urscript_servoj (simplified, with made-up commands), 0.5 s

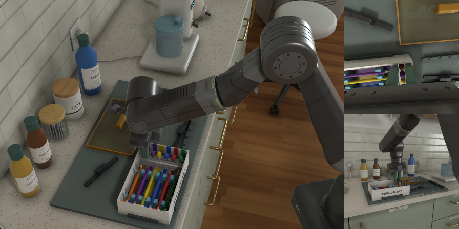R joints 17 44 74 -6 62 12, 576 -246 60, -1 -9 -100, -44 -90 9, 15. Torso joints 441. Base. Camera 664 570 1007, -14 -70 -70, -98 19 0
servoj([0.2959, 0.7607, 1.2894, -0.1031, 1.0768, 0.2037])
rq_move(221)
set_torso([0.441])
set_base([0.000, 0.000, 0.0000])

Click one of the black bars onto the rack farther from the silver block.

servoj([0.2842, 0.7476, 1.1886, -0.0789, 1.1911, 0.0068])
rq_move(200)
set_base([0.000, 0.000, -0.0001])
